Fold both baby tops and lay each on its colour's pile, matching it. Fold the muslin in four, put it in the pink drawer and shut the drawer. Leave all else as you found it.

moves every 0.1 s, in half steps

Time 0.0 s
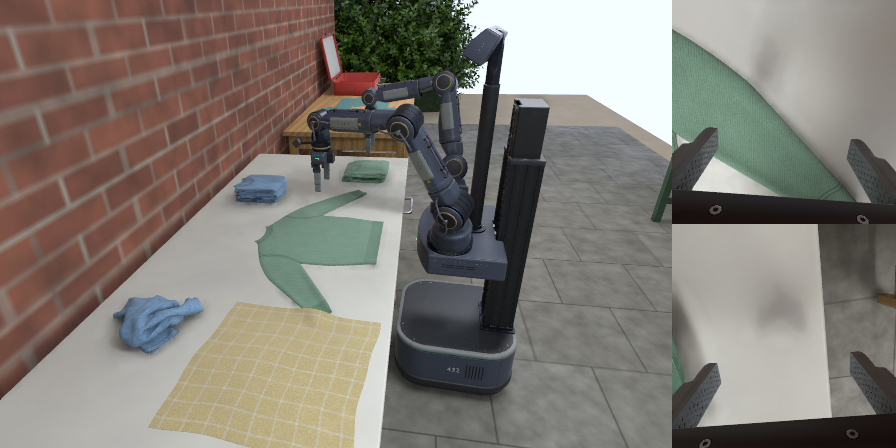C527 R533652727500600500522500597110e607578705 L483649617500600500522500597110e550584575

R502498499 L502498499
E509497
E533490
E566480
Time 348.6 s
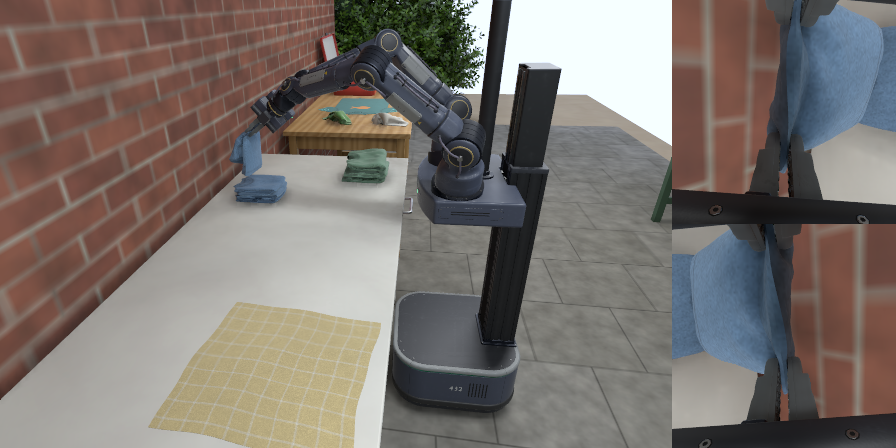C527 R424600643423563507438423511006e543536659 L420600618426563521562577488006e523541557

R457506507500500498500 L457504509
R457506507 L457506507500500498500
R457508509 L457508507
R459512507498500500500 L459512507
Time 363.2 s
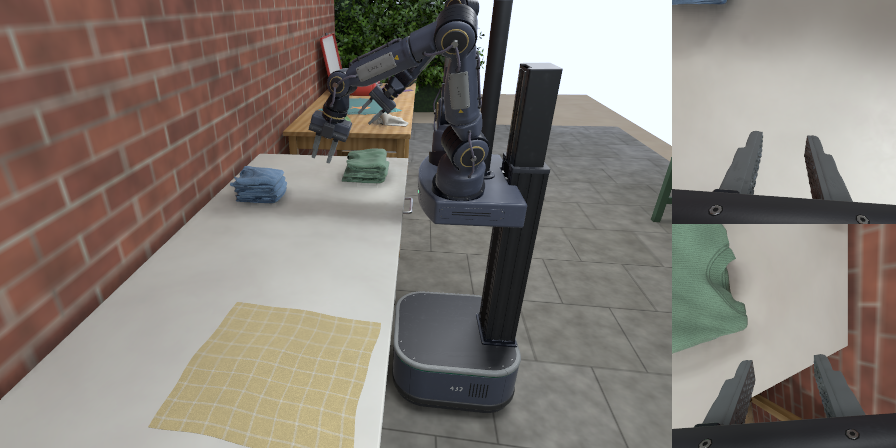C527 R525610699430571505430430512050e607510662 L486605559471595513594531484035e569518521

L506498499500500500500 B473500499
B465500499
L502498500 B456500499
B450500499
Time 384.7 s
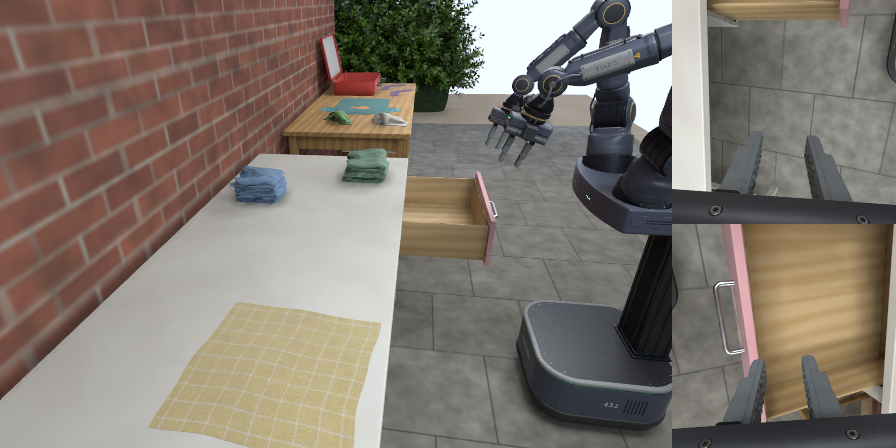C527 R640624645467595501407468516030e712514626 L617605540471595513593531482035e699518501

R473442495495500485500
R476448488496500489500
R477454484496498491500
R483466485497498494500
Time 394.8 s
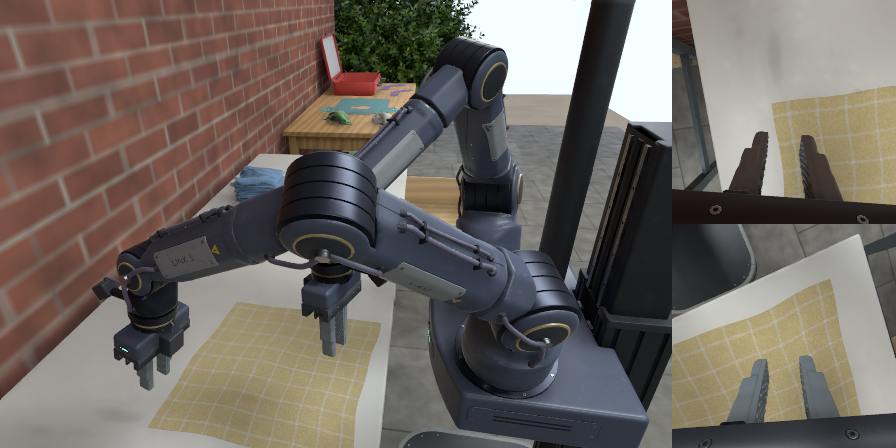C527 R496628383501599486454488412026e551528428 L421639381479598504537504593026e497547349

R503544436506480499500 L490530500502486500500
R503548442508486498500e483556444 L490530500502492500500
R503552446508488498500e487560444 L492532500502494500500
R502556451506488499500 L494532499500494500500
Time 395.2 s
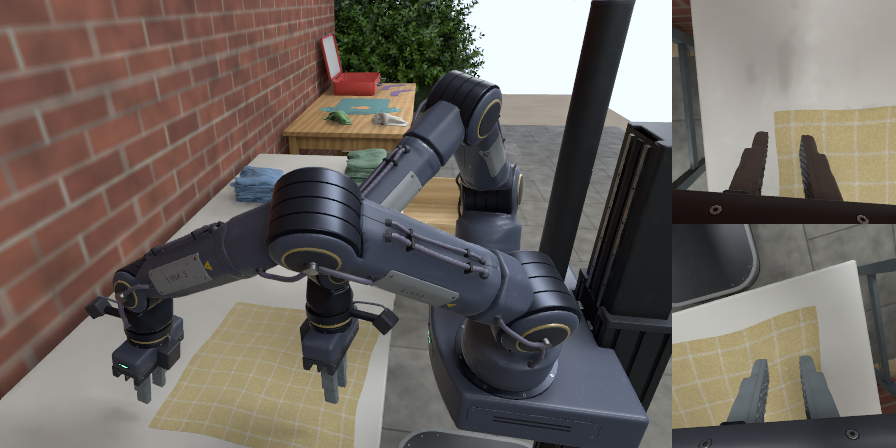C527 R496639370504600492466494406026e548540416 L418646380480598504529502596026e494551350

R501558455506488499500 L496534499500494500500
R500558459506488499500 L496530499500494500500e487526497
R501552465506490501500 L498526498500494500500e489524496
R501538475504494501500 L500520500e491518496
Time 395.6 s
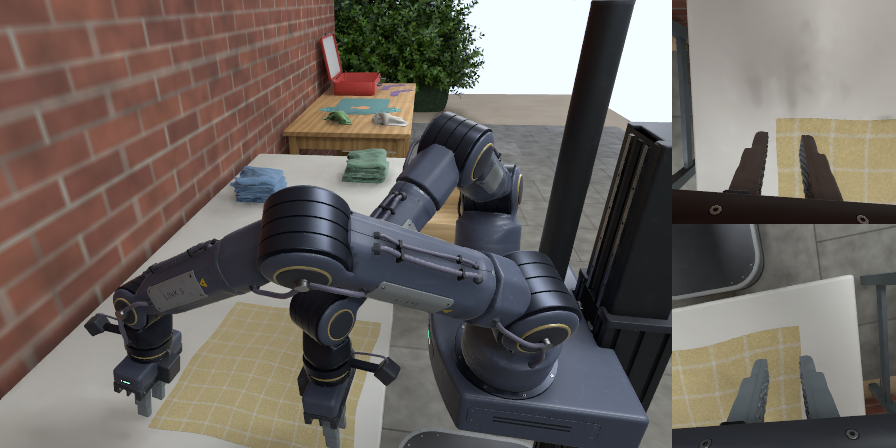C527 R496651361505600498474499404026e544553408 L417653380480598503525502597026e491556350

R503524485502496500500 L500514502500498502500e493514495
R501512494
R502504498500498500500
R502498500 L502498502
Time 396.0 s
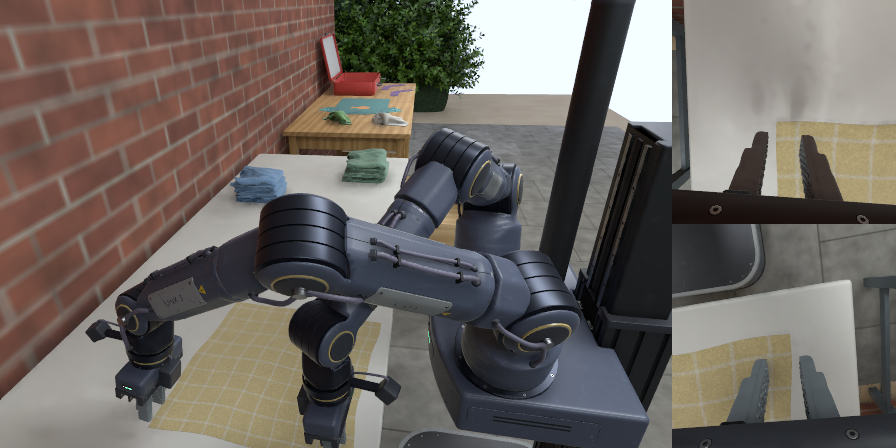C527 R496655359505600499475500403026e543557406 L417655380479598503524502597026e490557350

hold
R502500502
R503508504 L502506502502498498500
R505518505500502500500 L505512503
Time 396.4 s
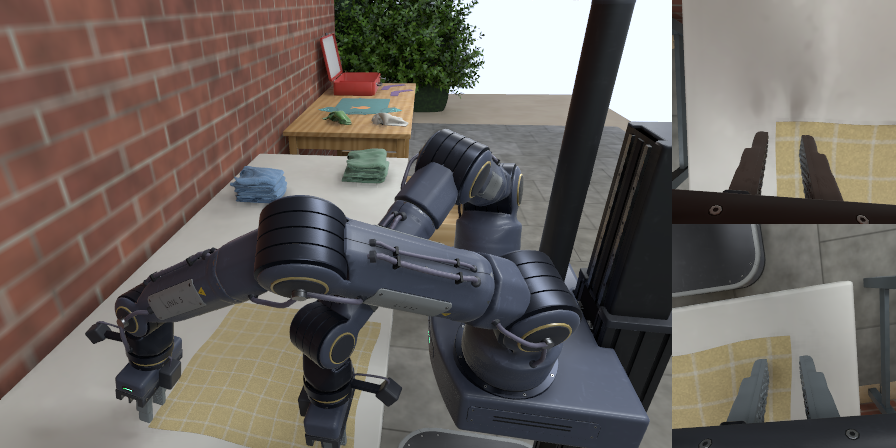C527 R496656359505600499476500403026e543557406 L417656380480598504523501597026e490558350

R506522507 L505512503500498498500
R506522507500502500500 L505508503500498498500
R505524505500502502500 L505508503500496498500
R505524505 L505510503500496498500
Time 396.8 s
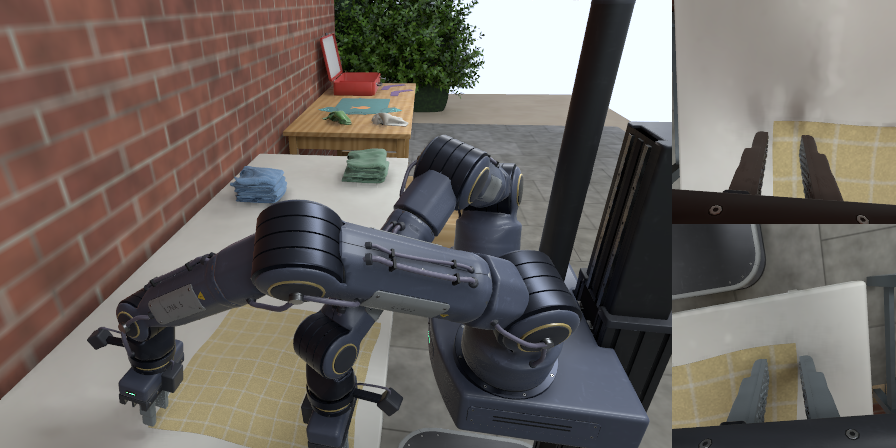C527 R497661360505600499474501403026e542559405 L417658380481598503522501598026e489559350

R505522505500502500500 L505510505500498498500
R506522507 L505510505502498498500
R505516505500502500500 L505504503
R505514505
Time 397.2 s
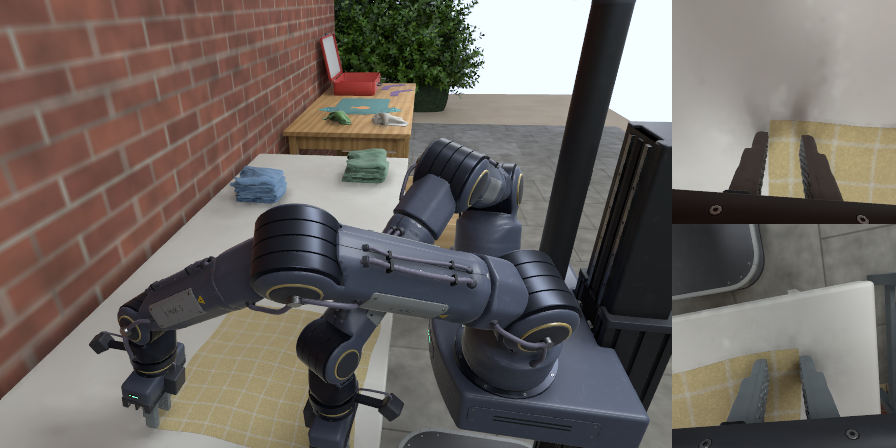C527 R497664360504600499473500404026e542560405 L418660381483598504520500598026e488561351

R505510505 L502498500
R505508505 L502500500
R503506504 L500502500
hold
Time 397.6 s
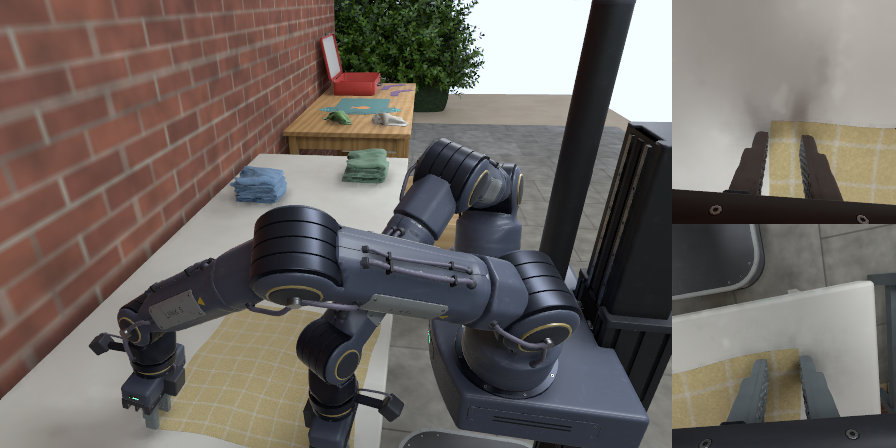C527 R497664360505600499473500404026e542560405 L418661381483598504520500598026e488561351

R503504505
L502500502
hold
L502500502
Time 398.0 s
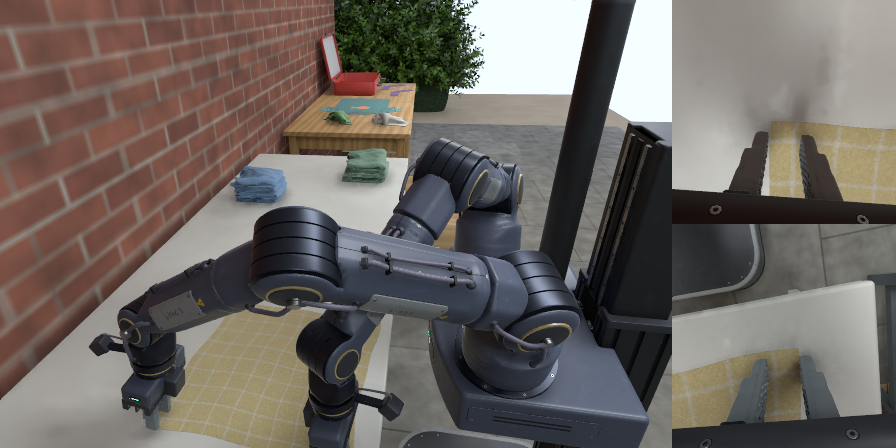C527 R497664360505600499473500404026e542560405 L418661381483598504520500598026e488561351

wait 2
L502500502
L500502502
L500502502
L502500502
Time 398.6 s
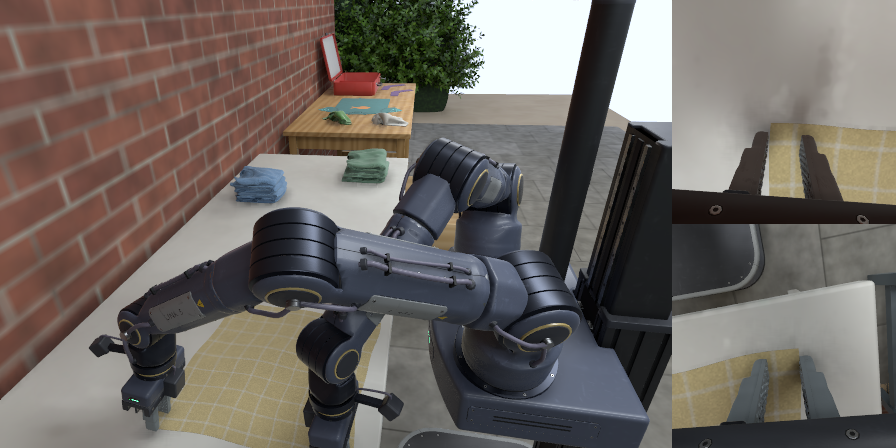C527 R497664360505600499473500404026e542560405 L417662381483598504520500598026e488562351

L502500502
L502502502
hold
hold
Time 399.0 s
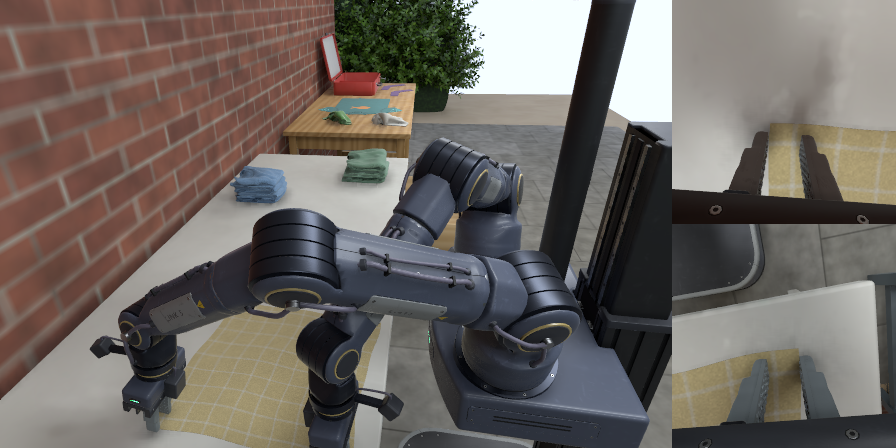C527 R497664360505600499473500404026e542560405 L418663381483598504520500598026e488562351

L500500502
hold
L502498502
hold
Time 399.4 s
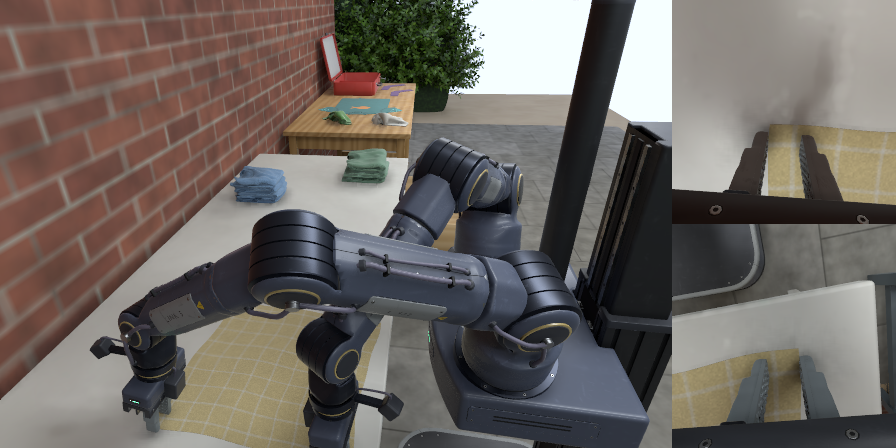C527 R497664360505600499473500404026e542560405 L417663381483598504520500598026e488562351

hold
hold
L500502502
hold
L502502500
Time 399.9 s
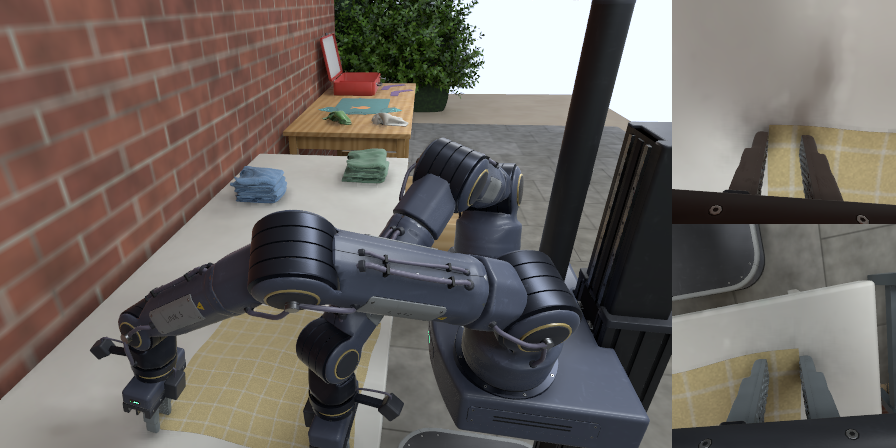C527 R497664360505600499473500404026e542560405 L417663381483598504520500598026e487563351

L502500500
hold
L500502502
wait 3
R503504504500500500492 L502502502500500500492
hold
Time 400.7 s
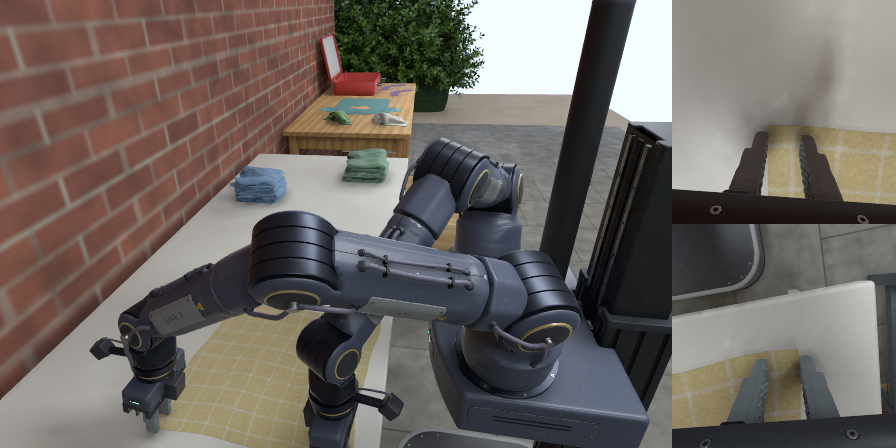C527 R497664360505600499473500404026e542560405 L417664381483598504520500598026e487563351

R505506505 L503502504
R506504507 L503502505498500500492
R506504509 L504502507
R504504509500500498492 L504502507500500500495
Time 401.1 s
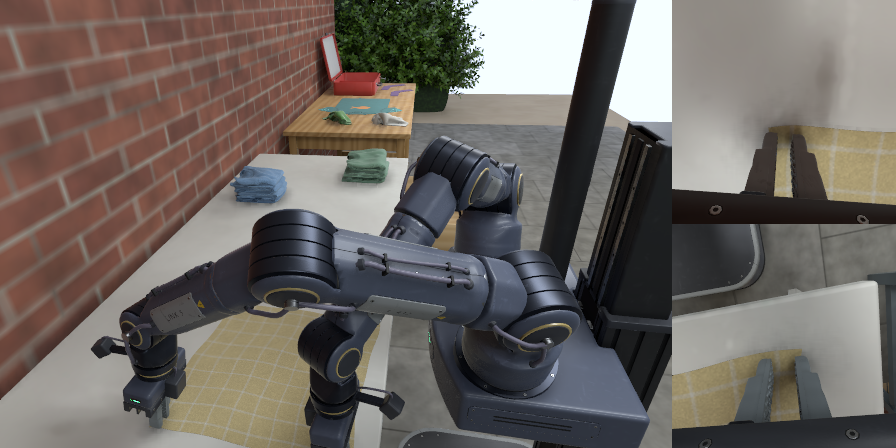C527 R498664361504600499473500404018e542559405 L417664381483598503520501598011e487563352

L504502507
R504504507502500500496 L503502505500500500497
hold
R503504505500500500497 L503502505
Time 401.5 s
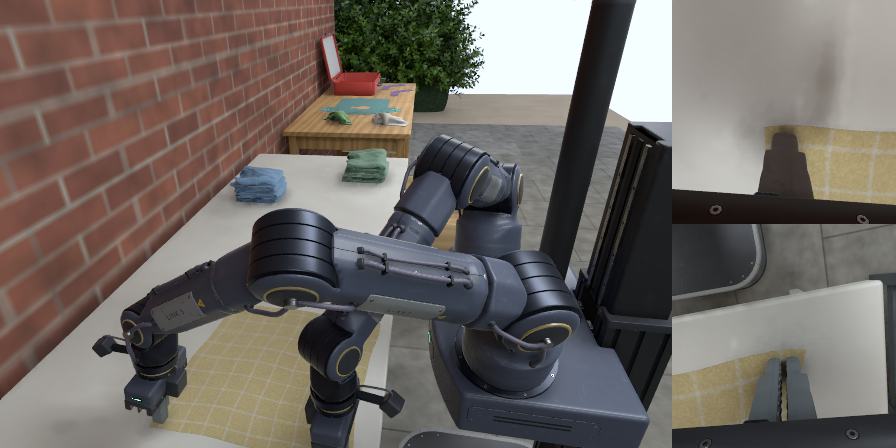C527 R498664362505600499473500404004e542559405 L418664382483598503520500598000e487563352

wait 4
L503504504
hold
hold
R503498504502500498500 L503496504
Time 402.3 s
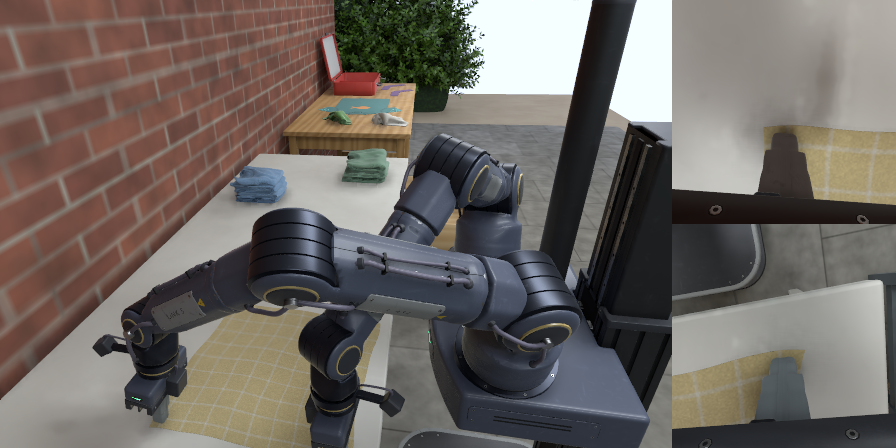C527 R498664362505600499473500404000e542559405 L418664382483598503520500598000e487563353

R503492504 L503490504
R503490504 L503490504
hold
L502496502
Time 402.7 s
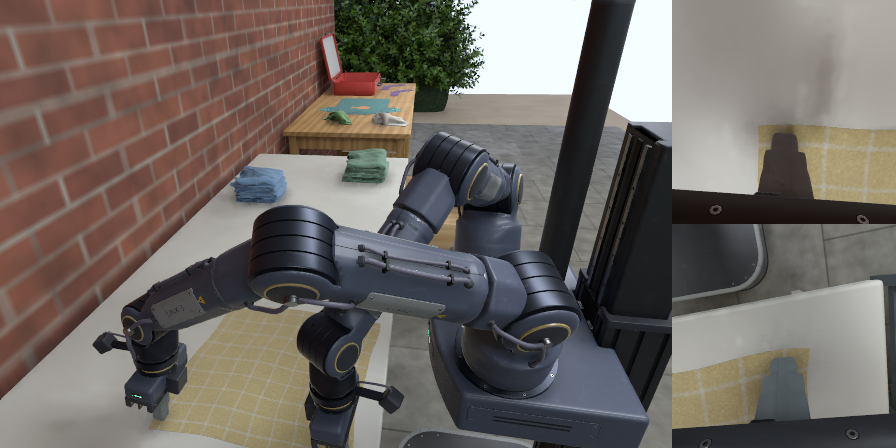C527 R498663362506600499473501404000e542558406 L418662383483598503520500598000e487562353

hold
hold
Le498512488
Le497522476
Le498526472
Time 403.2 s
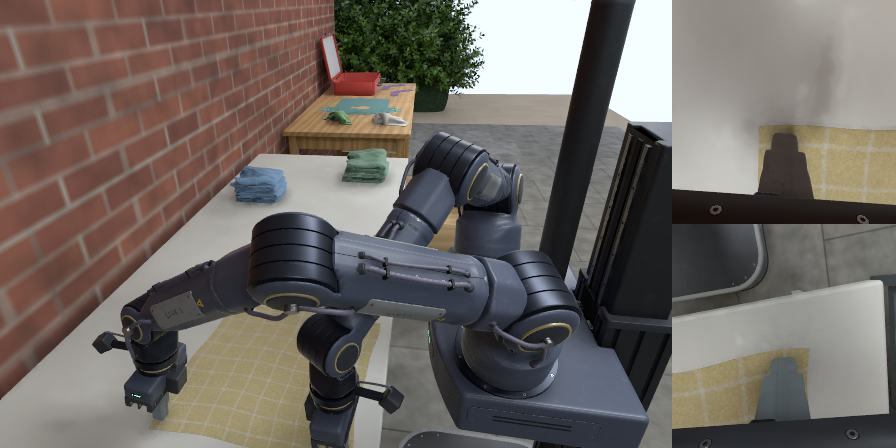C527 R498663362506600499473501404000e542558406 L418662383483599503520500598000e487564350

Le498528472
R503498504500500500540 L503498504500500498540
R501498506500500502540 L504498507499500496540e495518495
R502496508501500504540 L504496509499500494540
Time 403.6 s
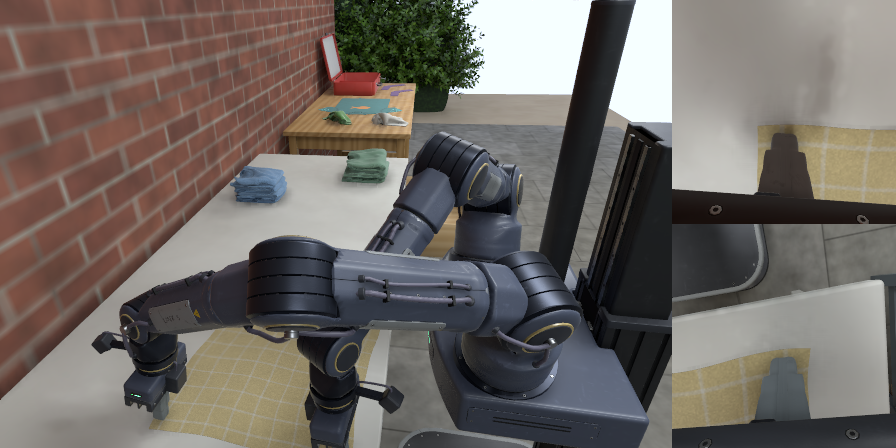C527 R498663363505600500473501404000e542558406 L418662383485599503520500598000e487568346

R504496509501500504540 L504496509498500492540
R504496509501500504536 L504496511498500492540
R502496510 L504496511498500492533
R502496508501500504500 L504496507499500494500e493516506
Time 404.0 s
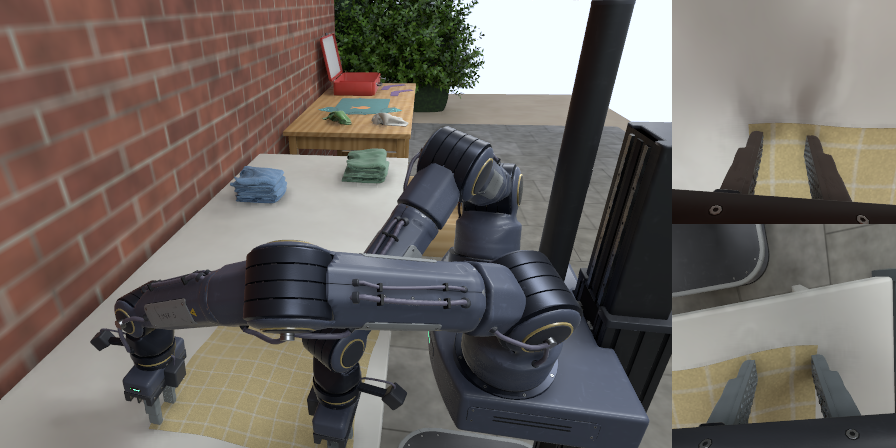C527 R498662364503600500473501404046e544556406 L418662385490599502520500598035e486570349

hold
hold
hold
hold
R503502504 L502502502
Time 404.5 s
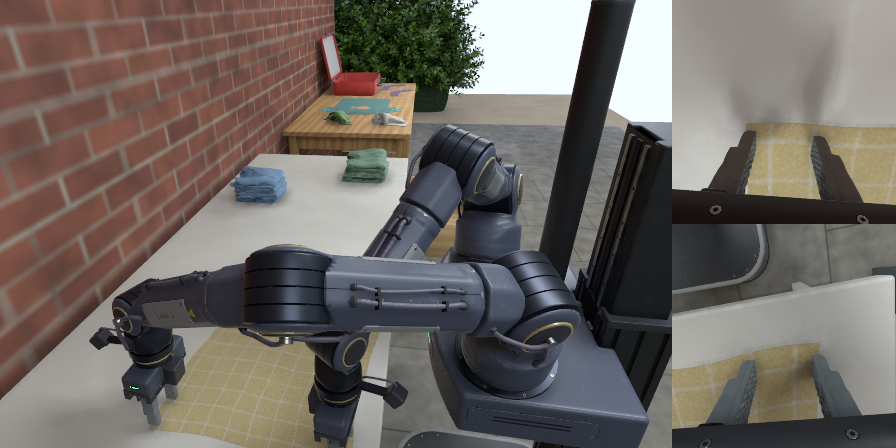C527 R498662365501600500473501404046e544555406 L418662385492600502520500598046e485571349

R503508504498500498500 L502506502
R504512501 L502508502498498500500
R502514502 L502506502
R504512501 L502502502
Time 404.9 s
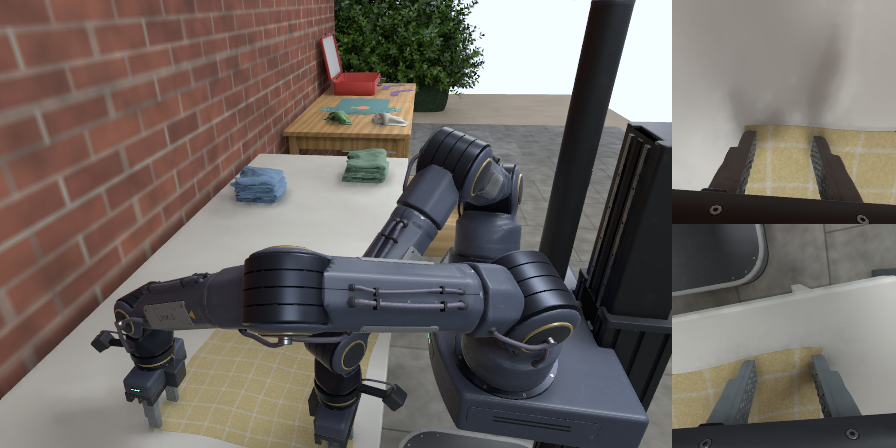C527 R498664365502600500473500404046e543556406 L418663385492600501519500598046e485572349

R505512503 L502500502
R503510504 L500502502
R503506504 L500502502
hold
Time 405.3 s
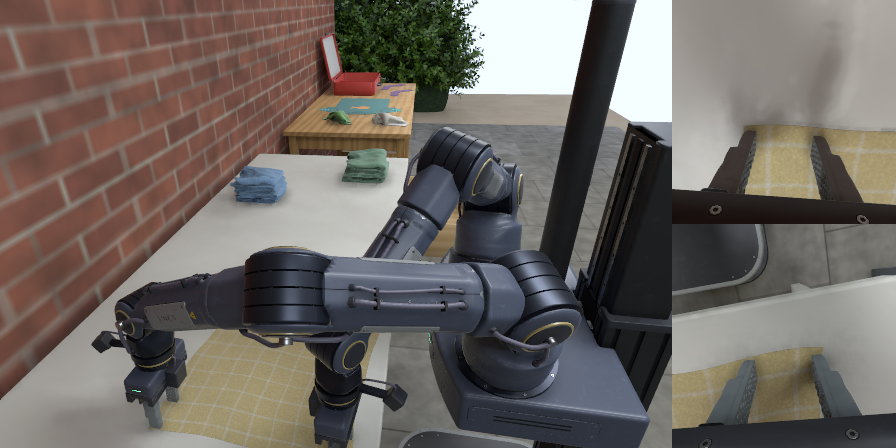C527 R498664365502600500473500404046e543556406 L418664386492600501519500598046e485572349

L502502502
hold
R502504502 L502504500
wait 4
R503504504500500500497 L502502502498500500497
hold
L500504502
